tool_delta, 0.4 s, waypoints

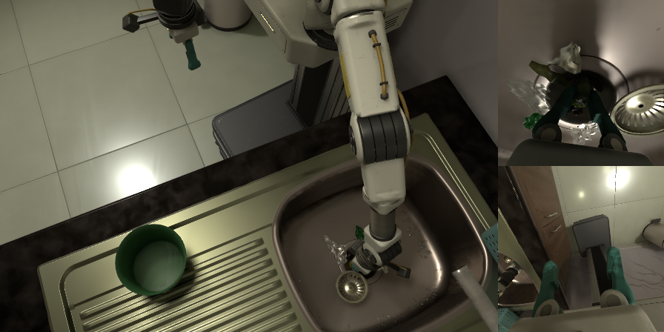R -126 715 550, 0 100 0, -49 0 87, 72. L 291 1124 196, 0 100 1, -68 0 -74, 14. Camera 1780, 0 92 38, 100 -1 0

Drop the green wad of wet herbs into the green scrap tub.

R500500499500500500500 L501499492500500498498
